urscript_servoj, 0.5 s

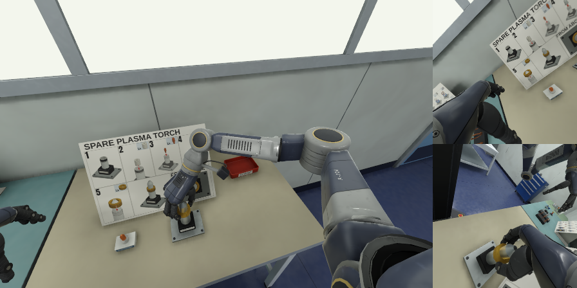R joints 25 86 -95 79 123 -70 -74, 432 -5 107, 0 1 -100, -50 86 1, 36, tips 15 22 124, 24 73 125, 6 72 125, -10 43 56, -22 41 51. L joints 85 61 -53 126 66 -101 20, 379 333 212, 0 0 -100, -100 0 0, 96, tips 15 12 123, 21 -106 124, 4 -106 125, -13 -107 122, -28 -104 102. Torso joints 541. Base. Camera 116 -23 614, 75 -21 -63, -27 -96 0
servoj([0.4294, 1.5055, -1.6622, 1.3814, 2.1464, -1.2271, -1.2850]) # right
rq_move(161) # right
set_thumb([0.015, 0.022, 0.124]) # right
set_index([0.024, 0.073, 0.125]) # right
set_middle([0.006, 0.072, 0.125]) # right
set_ring([-0.010, 0.043, 0.056]) # right
set_little([-0.022, 0.041, 0.051]) # right
servoj([1.4764, 1.0660, -0.9285, 2.2019, 1.1532, -1.7665, 0.3564]) # left
rq_move(0) # left
set_thumb([0.015, 0.012, 0.123]) # left
set_index([0.021, -0.106, 0.124]) # left
set_middle([0.004, -0.106, 0.125]) # left
set_ring([-0.013, -0.107, 0.122]) # left
set_little([-0.028, -0.104, 0.102]) # left
set_torso([0.541])
set_base([0.000, 0.000, 0.0000])

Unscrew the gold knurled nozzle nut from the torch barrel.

servoj([0.1110, 1.5036, -1.6375, 1.0206, 2.1362, -1.7607, -2.0060]) # right
rq_move(199) # right
set_thumb([0.015, 0.037, 0.121]) # right
set_index([0.023, 0.065, 0.124]) # right
set_middle([0.006, 0.065, 0.123]) # right
set_ring([-0.011, 0.042, 0.056]) # right
set_little([-0.021, 0.041, 0.051]) # right
servoj([1.4789, 1.0643, -0.9284, 2.2055, 1.1539, -1.7672, 0.3566]) # left
